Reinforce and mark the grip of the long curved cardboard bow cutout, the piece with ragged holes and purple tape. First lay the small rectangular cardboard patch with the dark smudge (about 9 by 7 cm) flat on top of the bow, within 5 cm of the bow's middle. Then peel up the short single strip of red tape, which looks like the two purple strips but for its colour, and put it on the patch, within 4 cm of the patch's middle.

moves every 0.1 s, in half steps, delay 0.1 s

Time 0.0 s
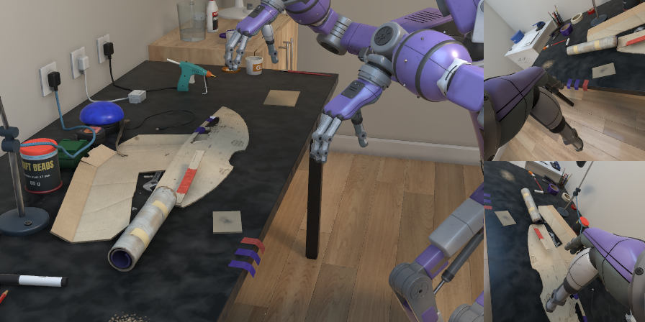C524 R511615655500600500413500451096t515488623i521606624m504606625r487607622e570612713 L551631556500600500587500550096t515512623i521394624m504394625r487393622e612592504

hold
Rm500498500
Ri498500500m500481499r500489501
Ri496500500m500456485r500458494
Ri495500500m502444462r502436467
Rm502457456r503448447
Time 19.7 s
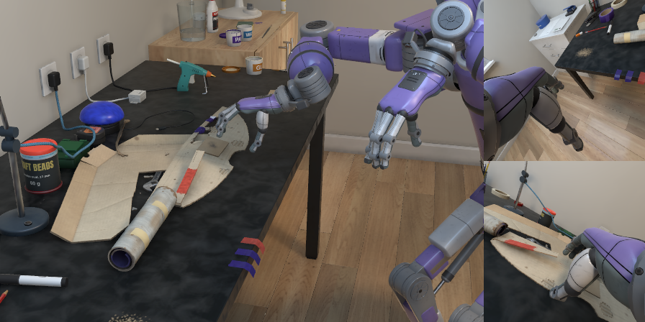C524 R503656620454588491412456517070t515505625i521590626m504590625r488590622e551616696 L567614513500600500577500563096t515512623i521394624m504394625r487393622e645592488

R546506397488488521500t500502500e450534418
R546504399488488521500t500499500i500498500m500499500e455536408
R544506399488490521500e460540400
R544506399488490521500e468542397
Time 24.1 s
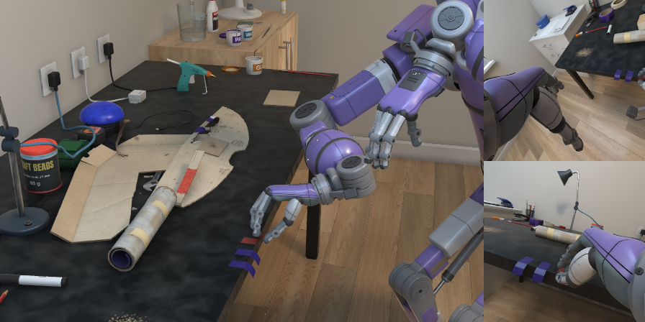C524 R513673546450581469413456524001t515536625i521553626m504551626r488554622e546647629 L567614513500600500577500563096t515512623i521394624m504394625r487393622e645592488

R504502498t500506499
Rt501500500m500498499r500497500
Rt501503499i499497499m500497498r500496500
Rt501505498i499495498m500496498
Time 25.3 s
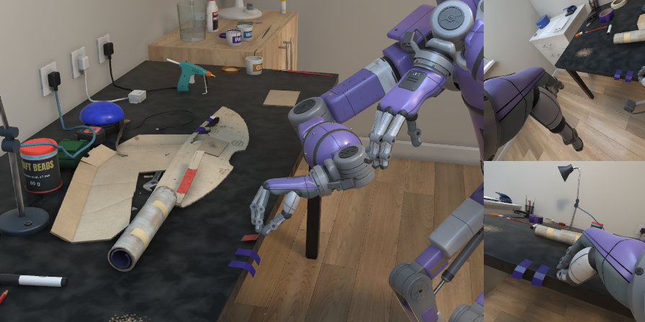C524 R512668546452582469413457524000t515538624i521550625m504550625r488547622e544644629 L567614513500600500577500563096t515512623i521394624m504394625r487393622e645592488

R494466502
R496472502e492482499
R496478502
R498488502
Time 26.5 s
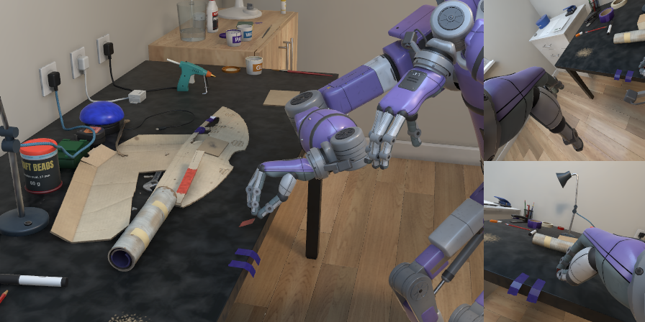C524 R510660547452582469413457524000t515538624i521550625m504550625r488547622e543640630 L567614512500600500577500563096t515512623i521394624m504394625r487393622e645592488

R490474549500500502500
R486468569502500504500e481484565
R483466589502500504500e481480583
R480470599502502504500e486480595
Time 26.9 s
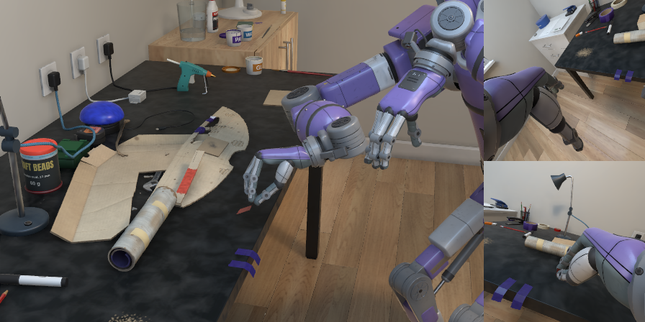C524 R508654560450581470414455523000t515538624i521550625m504550625r488547622e539637643 L567614513500600500577500563096t515512623i521394624m504394625r487393622e645592488

R479480607504502506500e496484604
R479490607504500506500e503484609
R479496607504500504500e513482613
R477498607504500504500e521478614
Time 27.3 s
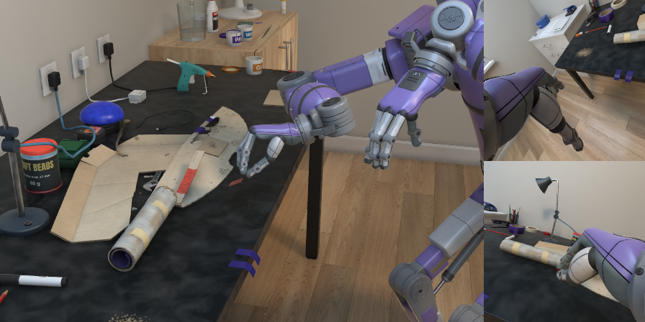C524 R504651580447580471415452523000t515538624i521550625m504550625r488547622e540634665 L567614513500600500577500563096t515512623i521394624m504394625r487393622e645592488

R477500609504500506500t499506498e531472615
R479502609504500506500e539466614
R479500607502502506500e547462610
R479500607502502506500e554454603
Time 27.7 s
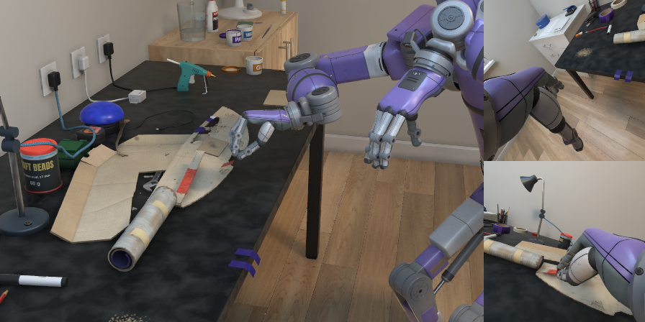C524 R499651605443578473418447522000t515538624i521550625m504550625r488547622e548627689 L567614513500600500577500563096t515512623i521394624m504394625r487393622e645592488

R477502609504500506500
R479502609504500504500
R479502609502500504500
R479504605502500506500
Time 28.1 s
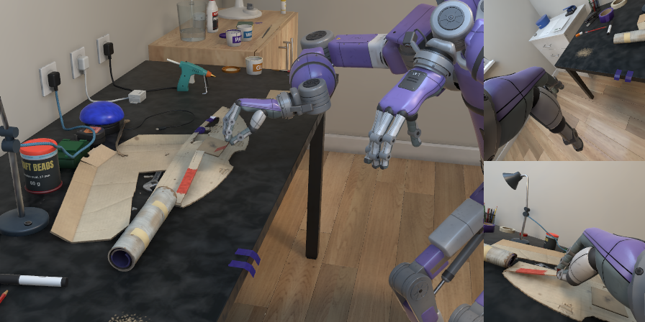C524 R495651628440576474420444521000t514538624i521550625m504550625r488547622e562616707 L567614513500600500577500563096t515512623i521394624m504394625r487393622e645592488

R479516607502500506500
R479530605502500504500
R482542593502500502500
R483548583502502502500
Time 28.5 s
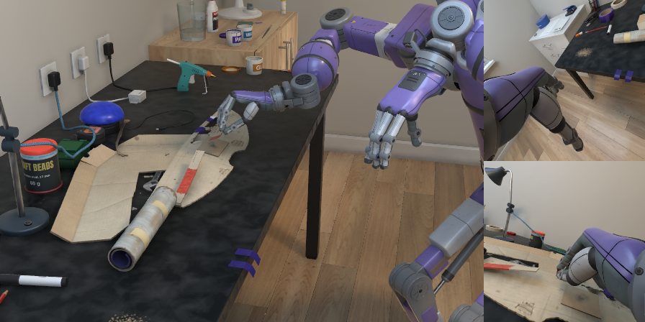C524 R491656649438574475422441520000t514538624i521550625m504550625r488547622e574605716 L567614513500600500577500563096t515512623i521394624m504394625r487393622e645592488

R487544561
R493534538502500502500
R496528520
R497526508
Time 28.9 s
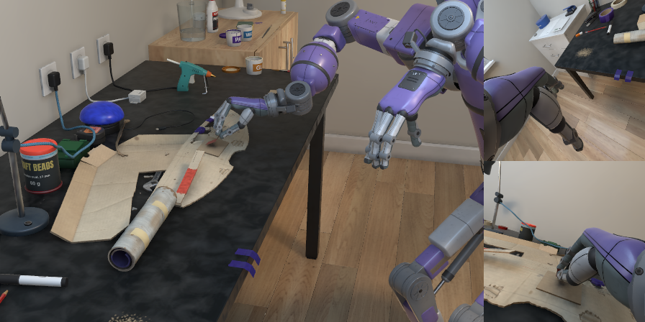C524 R489664659437574476423440519000t514538624i521550625m504550625r488547622e576604717 L567614513500600500577500563096t515512623i521394624m504394625r487393622e645592488

R498522502
R498518502
R500510500
R500504500
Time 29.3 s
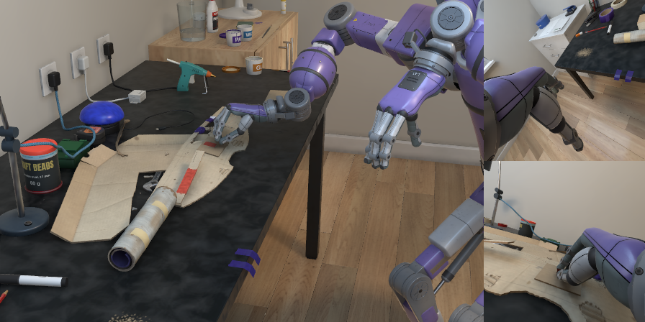C524 R488667659437574476423440520000t514538624i521550625m504550625r488547622e574606716 L567614513500600500577500563096t515512623i521394624m504394625r487393622e645592488

hold
hold
hold
hold
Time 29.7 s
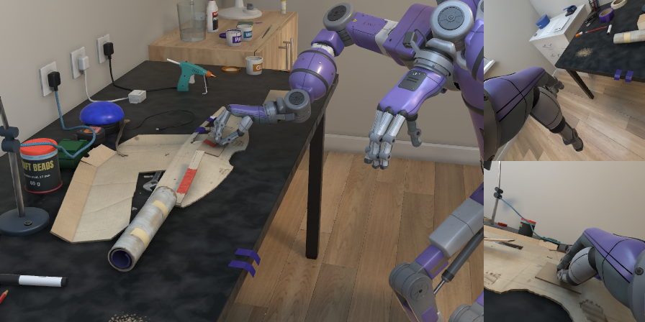C524 R488668659437574476423440520000t514538624i521550625m504550625r488547622e574606716 L567614513500600500577500563096t515512623i521394624m504394625r487393622e645592488

R498500500502502494500t500503499i500498500m500499500
R498498500505504486500t501500500i500499500m500499500
R498496498510508479500t500499500i500501500m500501500r500501500
R496494498512508475500t500498500i500502500m500502500r500502500
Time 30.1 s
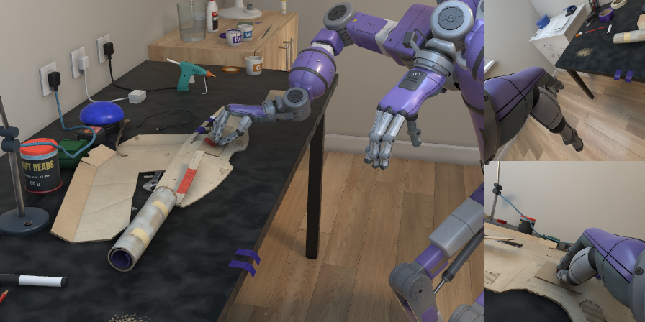C524 R488668659442579481418446520000t515536624i521549625m504550626r488547622e574605716 L567614513500600500577500563096t515512623i521394624m504394625r487393622e645592488

R496494496512508471500t500498500i500506501m500503500r500503500
R496494496512510471500i500503499m500503499r500504500
R496498496514510471500t500492500i500515501m500511500r500512500
R494500498514510471500t500487500i500517500m500517500r500517501
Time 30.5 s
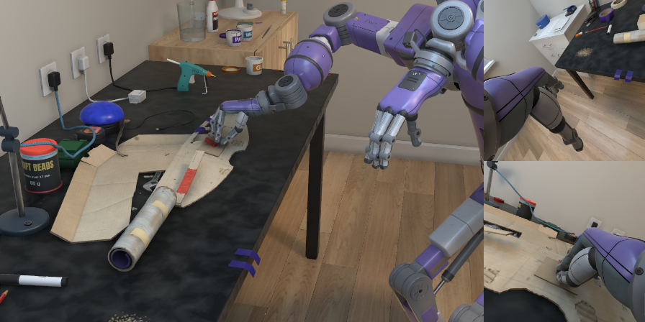C524 R488667659457590490411459521002t515534624i520550625m504553625r488551622e572606715 L567614513500600500577500563096t515512623i521394624m504394625r487393622e645592488

R492500497513508469500t500489500i500515500r500513500
R492502497513508469500t500495500i500509500r500509499
R492504497514510471500r500505499
R494508498514508473500r500504500
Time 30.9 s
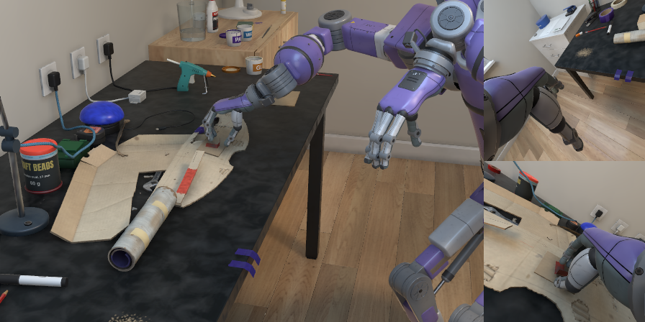C524 R487668659479598503405479525030t515523624i520568625m504569626r488568621e566611711 L567614513500600500577500563096t515512623i521394624m504394625r487393622e645592488

R496510498507504483500t500501500
R498514500503502492500
R498512502
hold
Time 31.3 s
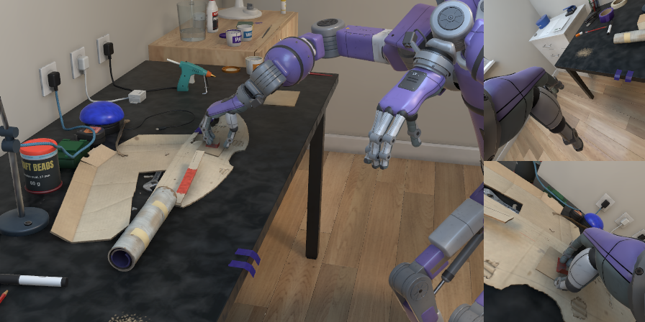C524 R487669659488599506404486526029t515524624i521568625m504569625r488570622e563614708 L567614513500600500577500563096t515512623i521394624m504394625r487393622e645592488

R500508502i501501500
R502506502500500500500
R504496500i501502500
R510484497
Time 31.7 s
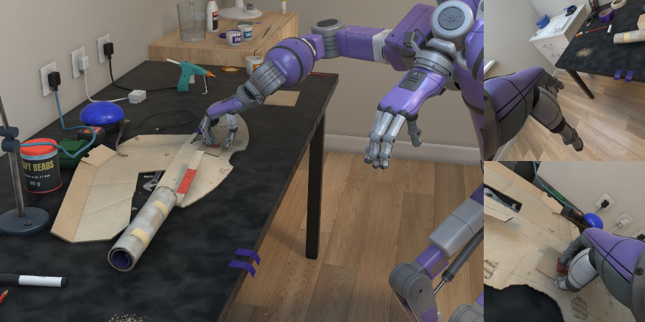C524 R487669659487599506404486526030t515524624i521569625m504569625r488570622e563614709 L567614513500600500577500563096t515512623i521394624m504394625r487393622e645592488

R519478493
R525480492
R525494494i499499500
R520508496
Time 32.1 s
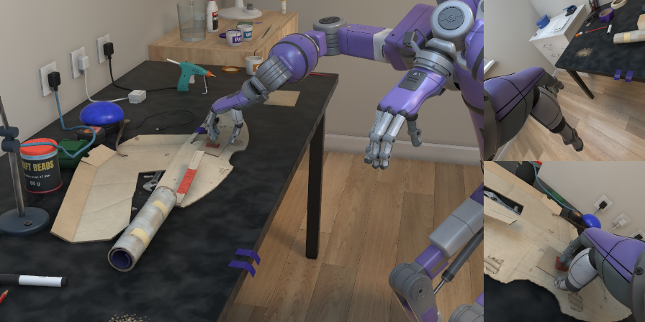C524 R491666657487599506404486526030t515524624i521570625m504569625r488570622e565612710 L567614513500600500577500563096t515512623i521394624m504394625r487393622e645592488

R514520497
R510524499
R504524498
R500518500
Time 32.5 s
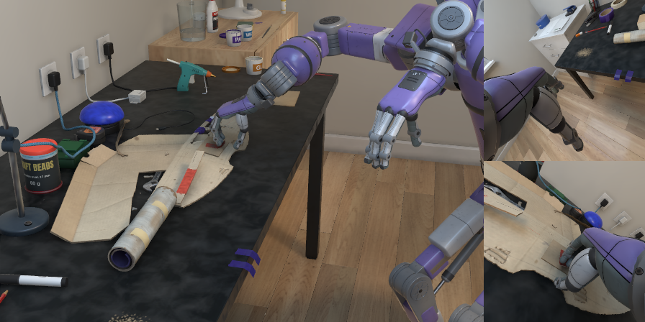C524 R494670657487599506405486526030t515524624i521569625m504569625r488570622e565612710 L567614513500600500577500563096t515512623i521394624m504394625r487393622e645592488

hold
hold
hold
R502496500t500497500i501504500m500504500r500503500
R504482500t500491500i501511500m500510500r500509500
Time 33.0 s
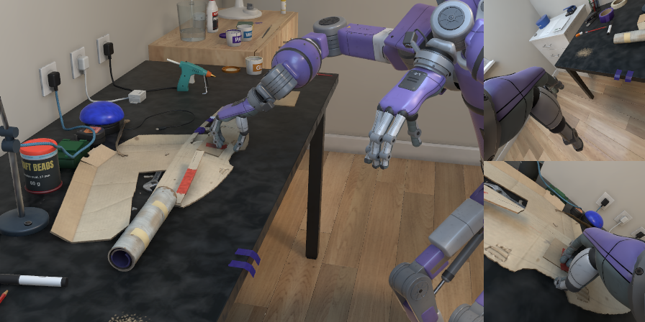C524 R494671657487599506405486526031t515524624i521569625m504570625r488570622e565612710 L567614513500600500577500563096t515512623i521394624m504394625r487393622e645592488

R504458498t500486500i501516500m500515500r500512500
R504436496t500483500i500517500m500516500r500517500
R498418498t500482500i499516500m500517500r500516500
R490410501t500482500i499515500m500517500r500516499
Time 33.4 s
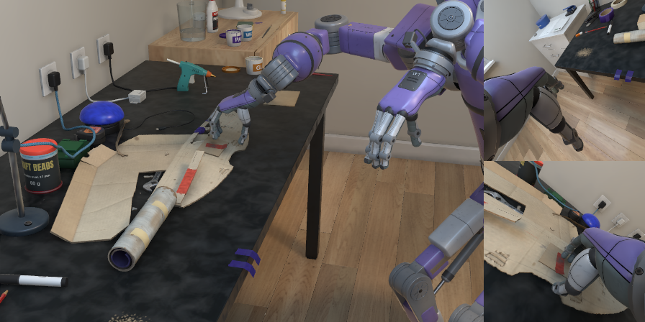C524 R494659656487599506405486526067t515506625i521589625m504588625r488588622e566610711 L567614513500600500577500563096t515512623i521394624m504394625r487393622e645592488

R486414505t501484499i500513500m500518500r500515500
R486428503t501488499i500509500
R490448501i500506499r500507500
R492466501t500497499i500504499r500505500
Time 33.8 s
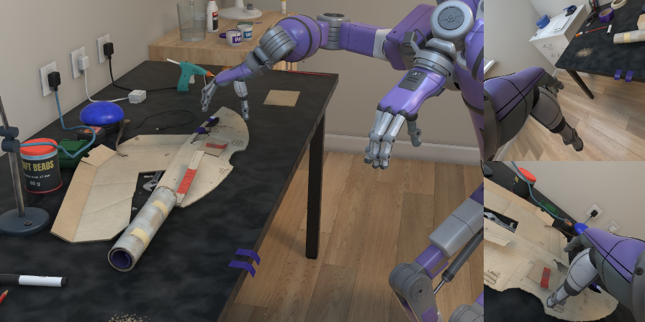C524 R492644657487599506404486526096t515489624i521603625m504605626r488603622e564609710 L567614513500600500577500563096t515512623i521394624m504394625r487393622e645592488

hold
R500496500
R500500500
hold
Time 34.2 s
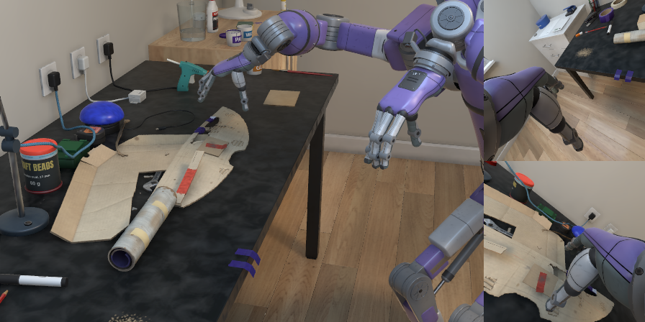C524 R491641657488599506404486526096t515488623i521606624m504606626r487607622e564609709 L567614513500600500577500563096t515512623i521394624m504394625r487393622e645592488

hold
hold
hold
hold
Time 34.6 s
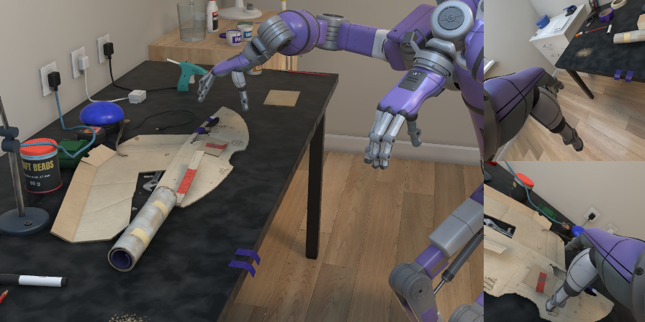C524 R491642657487599506404486526096t515488623i521606624m504606626r487607622e564609709 L567614513500600500577500563096t515512623i521394624m504394625r487393622e645592488

hold
hold
hold
hold
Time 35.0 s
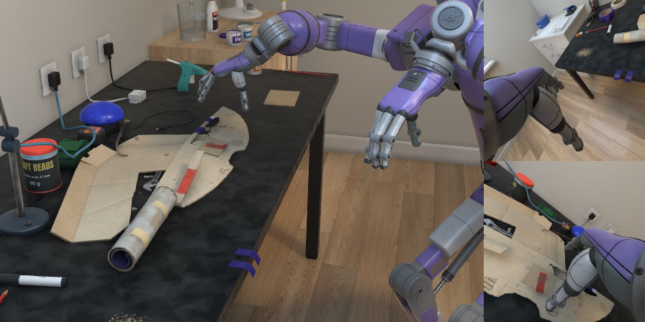C524 R491642657487599506404486526096t515488623i521606624m504606626r487607622e564609709 L567614513500600500577500563096t515512623i521394624m504394625r487393622e645592488

done
